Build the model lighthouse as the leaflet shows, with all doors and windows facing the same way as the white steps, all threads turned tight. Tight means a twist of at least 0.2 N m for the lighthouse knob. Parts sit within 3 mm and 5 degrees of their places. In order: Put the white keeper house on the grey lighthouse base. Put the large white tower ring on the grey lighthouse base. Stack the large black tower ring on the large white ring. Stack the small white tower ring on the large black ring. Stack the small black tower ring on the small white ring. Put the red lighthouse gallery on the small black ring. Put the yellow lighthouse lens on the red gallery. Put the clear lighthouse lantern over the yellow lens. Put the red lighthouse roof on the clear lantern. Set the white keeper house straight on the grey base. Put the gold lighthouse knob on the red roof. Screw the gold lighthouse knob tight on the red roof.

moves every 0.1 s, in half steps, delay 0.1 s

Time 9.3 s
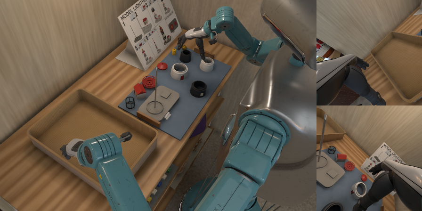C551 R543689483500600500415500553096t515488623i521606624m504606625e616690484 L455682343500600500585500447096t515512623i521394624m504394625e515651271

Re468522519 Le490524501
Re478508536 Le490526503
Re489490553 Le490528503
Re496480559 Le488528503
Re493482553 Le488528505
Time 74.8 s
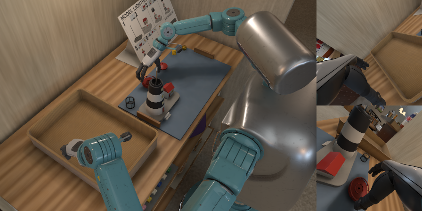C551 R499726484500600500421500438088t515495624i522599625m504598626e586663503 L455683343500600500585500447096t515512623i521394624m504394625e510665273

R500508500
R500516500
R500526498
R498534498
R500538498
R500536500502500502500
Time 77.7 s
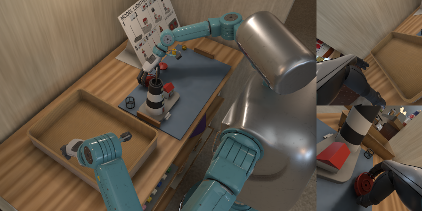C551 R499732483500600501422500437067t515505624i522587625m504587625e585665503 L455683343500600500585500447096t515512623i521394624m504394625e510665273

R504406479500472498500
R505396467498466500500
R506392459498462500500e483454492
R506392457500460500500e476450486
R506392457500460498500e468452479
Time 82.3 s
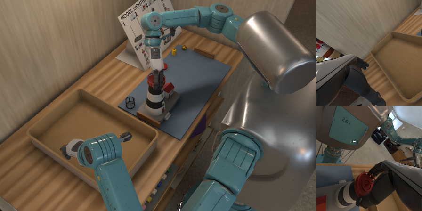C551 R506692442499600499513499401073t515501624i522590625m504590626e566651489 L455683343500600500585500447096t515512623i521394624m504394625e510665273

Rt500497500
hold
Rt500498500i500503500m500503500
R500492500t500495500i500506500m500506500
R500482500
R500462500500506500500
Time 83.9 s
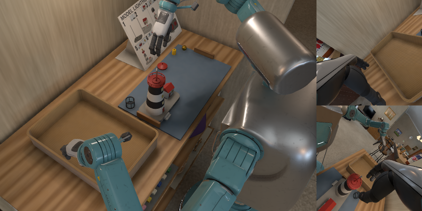C551 R510663459499600501443500418042t515519625i521576626m504576626e590633501 L455683343500600500585500447096t515512623i521394624m504394625e510665273

R527498602500556500500t501500500i500498500m500499500
R527502604500556500500t501506499i500496499m500498499
R525500606500556500500t500501500i500499500
R525500604500556500500t500505499i500496499m500497499e559496510
R525498604500558500500t499500500i500501500m501500500
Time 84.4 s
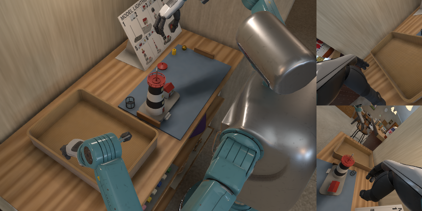C551 R517663487499600501410500456035t515521624i521571625m504572625e607634507 L455683343500600500585500447096t515512623i521394624m504394625e510665273

R525498604502558500500
R525500604502556500500m500501501
R525500602500556500500t500499500
R527500604500556500500
R527500604502556500500e518496500
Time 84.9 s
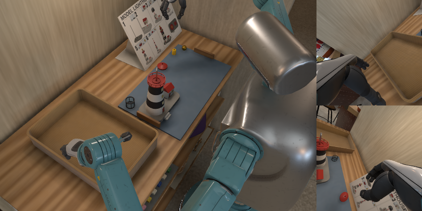C551 R523663511500600500400500502035t515522624i521572625m504572625e616635508 L455683343500600500585500447096t515512623i521394624m504394625e510665273

R525500602502558500500e514490497
R522506596502558500500
R519518587502556500500
R515538565500556500500
R510560541500558500500
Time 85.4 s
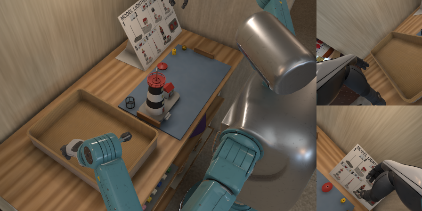C551 R529665539500600500417500555036t515521624i521572625m504572626e618635508 L455683343500600500585500447096t515512623i521394624m504394625e510665273

R504584516502558500500
R498598500502556500500e484512504
R497606494500556500500
R497606492500558502500
R497608492500558500500
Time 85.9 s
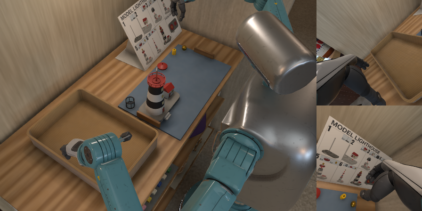C551 R530688542501600500455500589036t515521624i521572625m504572626e613639509 L455683343500600500585500447096t515512623i521394624m504394625e510664273

R497608492500556500500e443524498
R500604498500556500500
R500596502502554502500
R503584508500548502500
R503568512500538500500
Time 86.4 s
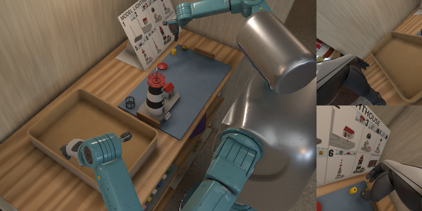C551 R530715541500600500503500600036t515521624i521572625m504572626e598648508 L455683343500600500585500447096t515512623i521394624m504394625e510664273

R503546512500526500500
R501528508500516500500
R501512506
hold
R500500500502500500500
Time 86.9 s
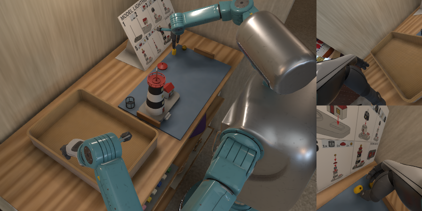C551 R531724543500600500521500598036t515521624i521572625m504572626e594652506 L455683343500600500585500447096t515512623i521394624m504394625e510664273

hold
R500500500500500500500
R500502500
R500510500
R500520498e496504498
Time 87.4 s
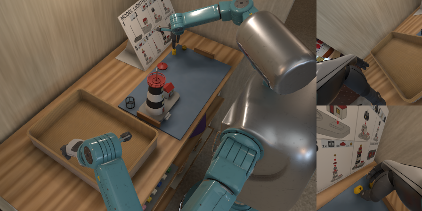C551 R530724543500600500521500598036t515521624i521572625m504572626e594652506 L455683343500600500585500447096t515512623i521394624m504394625e510664273

R500532498e492506497
R500536498
R502538500
R500532500
R500524500
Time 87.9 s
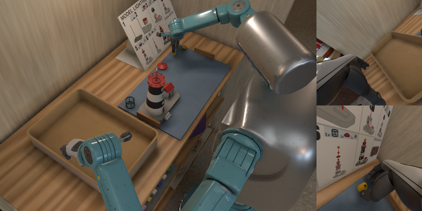C551 R531732543500600500521500598036t515521624i521572625m504572626e592655506 L455683343500600500585500447096t515512623i521394624m504394625e510665273

R500512500
R500504500
hold
Rt500502500i500498500m500496499
Rt500504500i500496500m500494499
Rt500504500m500495500
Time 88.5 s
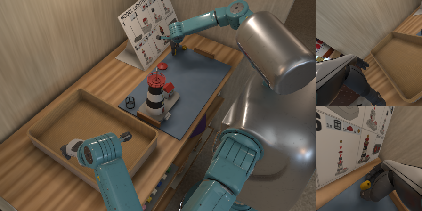C551 R531736543500600500521500598034t515522624i521571625m504570625e591657506 L455683343500600500585500447096t515512623i521394624m504394625e510665273

Rt500504500i500496500m500496500
Rt500503500i500496500m500496500
Rt500503500i500496500m500495500
Rt500503500i500496500m500495500
Rt500504500i500496500m500495500
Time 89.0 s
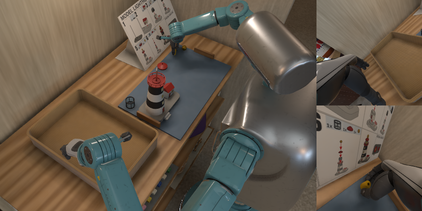C551 R531735543500600500521500598021t515527624i521565625m504563625e591657506 L455683343500600500585500447096t515512623i521394624m504394625e510665273

Rt500504500i500496500m500495500
Rt500504500i500496500m500495500
Rt500501500i501500500m500500499
Rt500505499i500498499m500500499
Rt501509497i500496498m500499498
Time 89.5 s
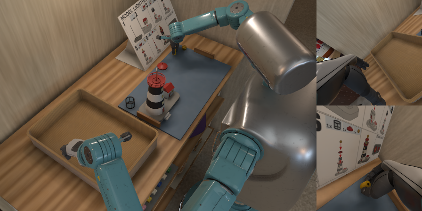C551 R531735543500600500521500598016t515529625i521562625m504559625e591657506 L455683343500600500585500447096t515512623i521394624m504394625e510665273

Rt501510497i499494498m500497499
Rt501510497i499493498m500496499
R500494500
R500484500
R500466498500498500500
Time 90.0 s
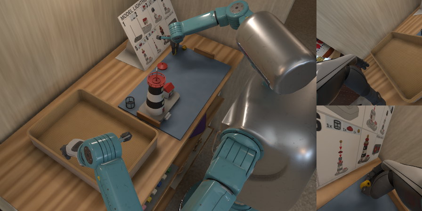C551 R531735543500600500521500598014t515531624i521562625m504558625e591657506 L455683343500600500585500447096t515512623i521394624m504394625e510665273

R497452492500494500500
R494438477500488500500
R490432461500482500500
R486430439500478500500e520458502
R482436423498476500500e510454497
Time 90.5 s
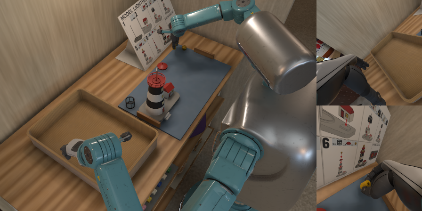C551 R529720537500600501511499599014t515531624i521562625m504558625e597648507 L455683343500600500585500447096t515512623i521394624m504394625e510665273

R479440414498474498500
R477440412500474498500
R477442410500474500500
R477442410498474500500
R477442410498474498500e486464485
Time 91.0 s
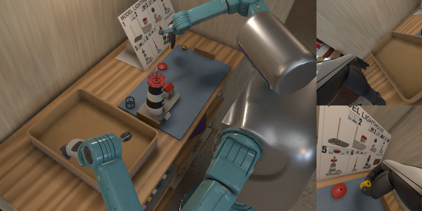C551 R524704514499600501488499599014t515531624i521562625m504558625e596639505 L455683343500600500585500447096t515512623i521394624m504394625e510664273

R477442410500474498500e482460482
R477440410500474500500t500509498e480462480
R479440410498474500500e478466478
R479440410498474500500e477464476
R479444412500474498500e473466473
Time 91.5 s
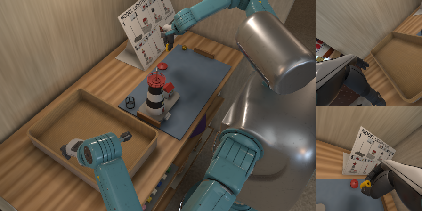C551 R518690493500600501467499594014t515531624i521561625m504558625e592631501 L455682343500600500585500447096t515512623i521394624m504394625e510664273

R477442410500474498500e471464469
R477442410498474500500e470466467
R477440410498474500500e472466465
R477442412500476500500e470468461
R477446410500476500500e467470457
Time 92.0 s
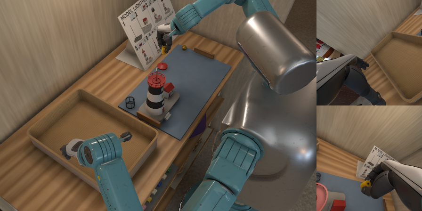C551 R512673467500600500444500583014t515531624i521561625m504558625e583620490 L455683343500600500585500447096t515512623i521394624m504394625e510665273

R477452410500474500500e469470457
R479468414498476500500
R482484423498480500500
R486504443500486500500
R490514463500490500500
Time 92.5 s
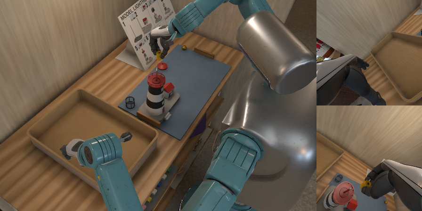C551 R507665445500600500428500570014t515531624i521561625m504558625e575615480 L455683343500600500585500447096t515512623i521394624m504394625e510664273

R496516482
R499512494
R500508500
hold
hold
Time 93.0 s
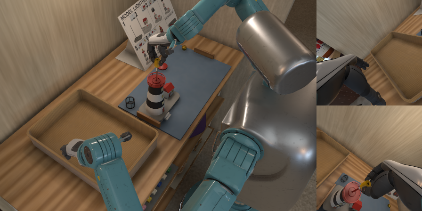C551 R506668442500600500426500567014t515531624i521561625m504558625e573616480 L455683343500600500585500447096t515512623i521394624m504394625e510664273

hold
R500502502
R500506500500500502500
R500512500
R500516500
R500520502
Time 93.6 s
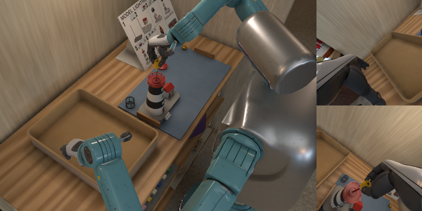C551 R506670442499600500426499567014t515531624i521561625m504558625e573617480 L455683343500600500585500447096t515512623i521394624m504394625e510664273

R500522500
R500530500
R500540500
R500550500e492516505
R500552500e492514503
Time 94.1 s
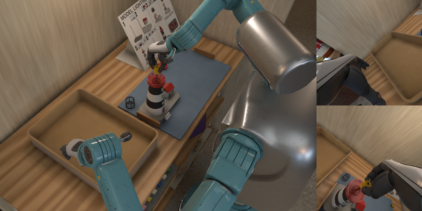C551 R506678442499600500426499567014t515531624i521561625m504558625e571620481 L455683343500600500585500447096t515512623i521394624m504394625e510664273

R500546500
R500536500
R500524500t499509497
R500514500
R500506500
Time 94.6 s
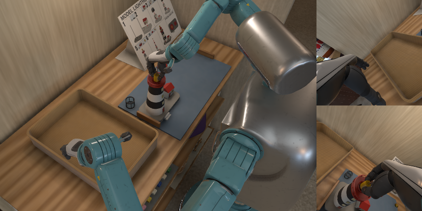C551 R506688442499600500426499567014t514531624i521561625m504558625e569624482 L455683343500600500585500447096t515512623i521394624m504394625e510665273

hold
hold
Rt500505499i500497499m500499500
Rt500500501i500499500m500499500
Rt500499500i500501500m500501500
Rt500499500i500502500m500502500
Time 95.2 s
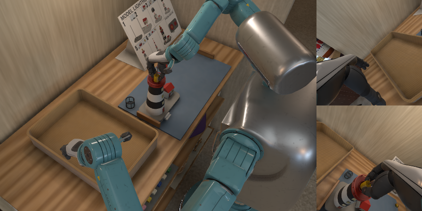C551 R506688442499600500426499567016t514529625i521561625m503559625e569624482 L455683343500600500585500447096t515512623i521394624m504394625e510665273

Rt500498499i500503500m500503500
Rt500497500i500503500m500503500
Rt501495500i500505500m500509500
Rt501497500i500505500
Rt501498500
